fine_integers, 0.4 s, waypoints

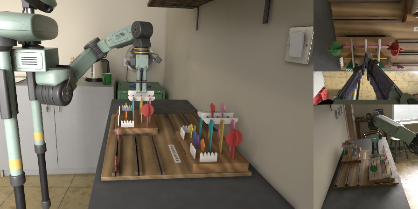R 582 15 173, 0 0 -100, -2 -100 0, 3. Base. Camera 501 -1075 386, 13 96 -25, 99 -13 3
58174,1529,17348,31389,-236,48,341,0,0,0

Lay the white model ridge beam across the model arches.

58159,1495,15803,31390,-244,49,1,-15,-20,0
